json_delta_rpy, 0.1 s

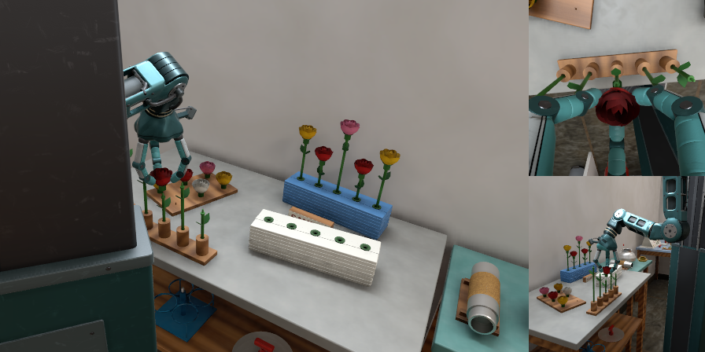R 239 -195 174, 1 0 -100, -100 -4 -1, 37, tips 0 -27 152, 24 14 152, -22 13 151. Base. Camera -537 -71 583, 80 -38 -46, -39 -92 8

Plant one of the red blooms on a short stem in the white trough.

{"arm": {"position": {"x": 0.1, "y": 0.0, "z": -3.1}, "grip": 0.15}}
